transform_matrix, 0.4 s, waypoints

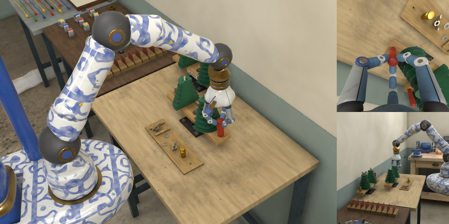R 542 101 123, 0 0 -100, -36 93 0, 17, tips 0 -17 145, 15 8 145, -13 8 145. Base. Camera 257 -822 1040, 10 74 -67, 97 -21 -10
matrix: -0.934 -0.358 0.000 0.542 -0.358 0.934 -0.005 0.101 0.001 -0.005 -1.000 0.123; gripper: 0.017; thumb: 0.000 -0.017 0.145; index: 0.015 0.008 0.145; middle: -0.013 0.008 0.145
base: 0.000 0.000 0.000

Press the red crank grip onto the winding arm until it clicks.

matrix: -0.936 -0.351 0.006 0.541 -0.351 0.936 0.002 0.101 -0.006 -0.001 -1.000 0.124; gripper: 0.012; thumb: 0.000 -0.018 0.145
